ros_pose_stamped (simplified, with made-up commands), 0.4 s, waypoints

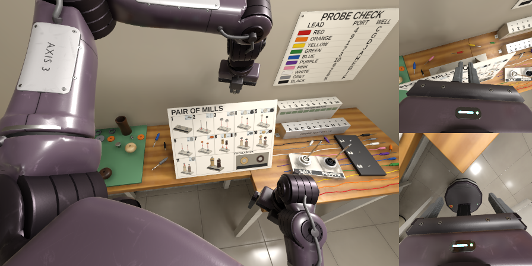R 371 -56 90, 0 0 -100, 0 -100 0, 110. L 607 215 328, 43 16 -89, 35 -94 0, 12. Base. Head 33 49. Camera 122 46 677, 54 36 -76, 55 -84 0
right_pose: {position: {x: 0.3715, y: -0.0565, z: 0.0899}, orientation: {x: 1.000, y: 0.000, z: -0.001, w: 0.001}}
right_gripper: {position: 0.1100}
left_pose: {position: {x: 0.6072, y: 0.2152, z: 0.3277}, orientation: {x: -0.957, y: -0.171, z: -0.232, w: 0.041}}
left_gripper: {position: 0.0115}
base: {forward: 0.0000, left: 0.0000, turn_left: 0.000}
head: {pan: 0.579, tilt: 0.858}

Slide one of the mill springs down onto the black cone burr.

right_pose: {position: {x: 0.3710, y: -0.0572, z: 0.0900}, orientation: {x: 1.000, y: 0.000, z: -0.001, w: 0.001}}
left_pose: {position: {x: 0.6066, y: 0.2142, z: 0.3282}, orientation: {x: -0.957, y: -0.171, z: -0.232, w: 0.042}}
left_gripper: {position: 0.0087}
base: {forward: 0.0218, left: -0.0777, turn_left: -0.232}
